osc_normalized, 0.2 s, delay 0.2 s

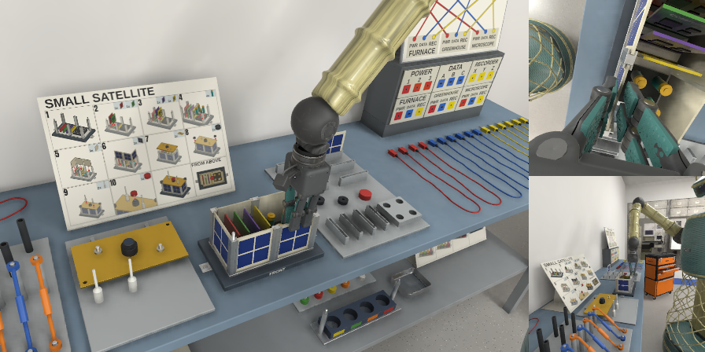R 627 -69 922, 0 0 -100, 89 -46 0, 12. Camera 333 580 1518, 42 -70 -57, -82 -56 9

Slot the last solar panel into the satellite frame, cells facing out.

[0.071, -0.235, 0.102, 0.000, 0.000, 0.000, 0.79]
